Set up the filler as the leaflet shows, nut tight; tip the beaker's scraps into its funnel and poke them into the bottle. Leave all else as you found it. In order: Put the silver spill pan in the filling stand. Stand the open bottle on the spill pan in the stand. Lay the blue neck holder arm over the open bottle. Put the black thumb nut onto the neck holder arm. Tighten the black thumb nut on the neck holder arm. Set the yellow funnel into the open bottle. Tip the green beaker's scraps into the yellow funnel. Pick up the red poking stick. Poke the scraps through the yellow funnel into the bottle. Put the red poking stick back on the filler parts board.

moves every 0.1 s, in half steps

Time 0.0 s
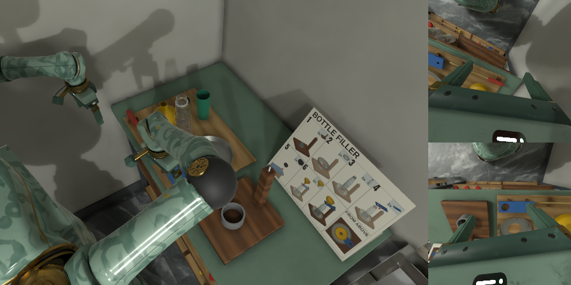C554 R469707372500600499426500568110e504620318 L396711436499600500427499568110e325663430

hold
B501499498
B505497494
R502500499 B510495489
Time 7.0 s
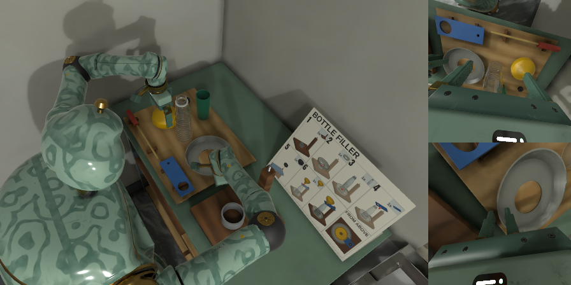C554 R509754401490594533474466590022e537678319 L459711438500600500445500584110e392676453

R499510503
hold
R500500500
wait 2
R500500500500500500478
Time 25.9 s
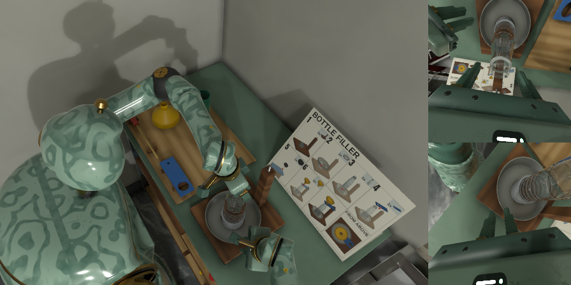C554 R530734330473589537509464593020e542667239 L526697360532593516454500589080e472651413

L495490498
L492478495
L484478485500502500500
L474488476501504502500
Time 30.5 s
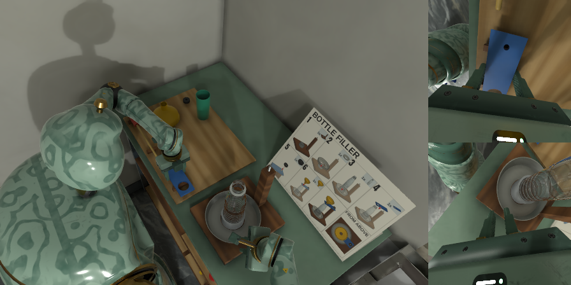C554 R529734330473589537509464593020e542667239 L471755403500600500584500554057e416700448

L500496500500500500490
L500488500500502500490
L498474501502506499500
L495454504502516499500
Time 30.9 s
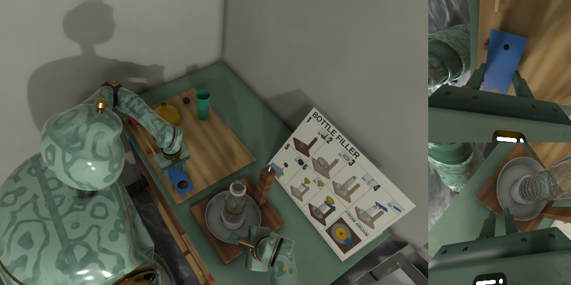C554 R529734330473589537509464593020e542667239 L471752403500600500586500551057e416699449

L492436507500530500500
L489422511500544500500
L485412516501554502500
L483406522501560502500
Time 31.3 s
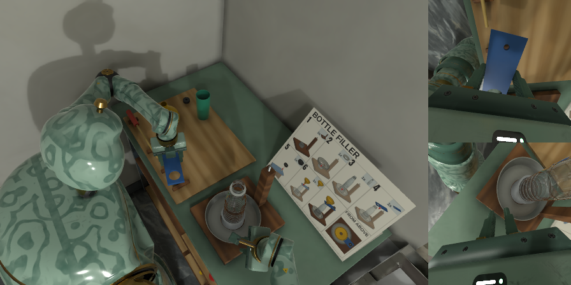C554 R529734330473589537509464593020e542667239 L469735406500600500598500520057e415689452

L483400523501562502500
L484394525500562500500e485444510
L487388527500562500500e488444507
L493382526501560502500
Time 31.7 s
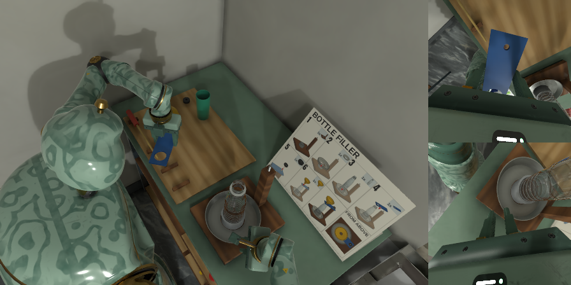C554 R529734330473589537509464593020e542668239 L466712411501600500597499475057e411677455

L501380525501558502500e500418500
L520382518501554502500e513406495
L541392512500550500500e531404486
L570416499500544500500e559418480
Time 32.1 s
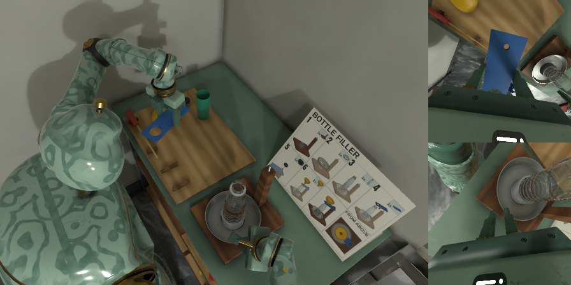C554 R529734330473589537509464593020e542667239 L472688414500600500580500440057e414658453

Re500500500 L591440487500540500500e579436472
L608472474502534499500e601468468
L617496464501530497500e612496462
L618516455501524497500
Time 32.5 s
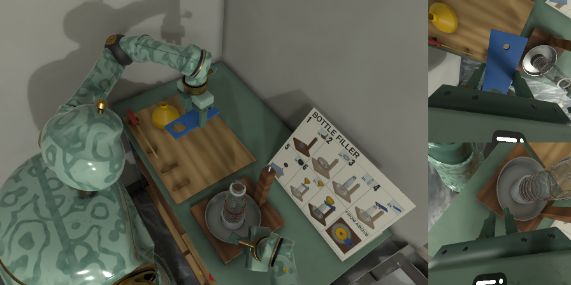C554 R530735330473589537509464593020e542667239 L495683409498600500563501422057e434650446

L612524451500518496500
L598528448499514496500
L581528450499510496500
L555520460
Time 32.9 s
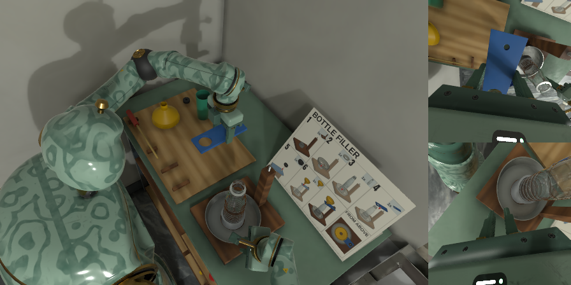C554 R530734330473589537509464593020e542667239 L514689399499600500555501416057e454654436

L530512472
L511506485499500498500
L504502494
hold
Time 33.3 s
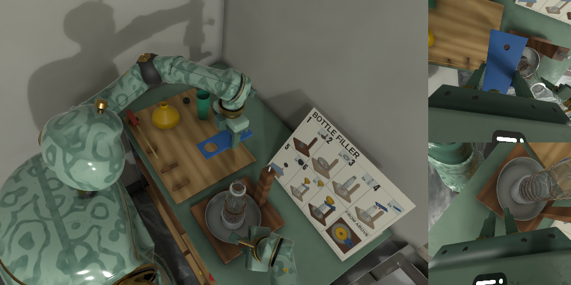C554 R529734330473589537509464593020e542667239 L517690396500600500555500416057e458655433

hold
L499500498
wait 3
L505500490
L513500478
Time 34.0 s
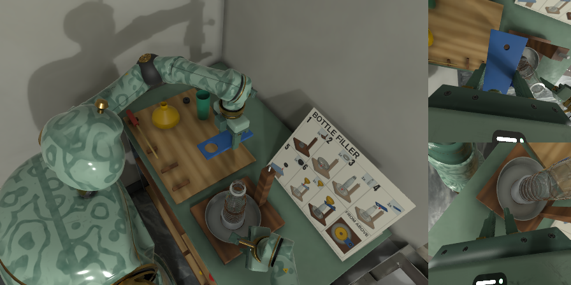C554 R529734330473589537509464593020e542667239 L517690395500600500555500416057e459655432

L525500465
L532502456
L536502448
L539502445
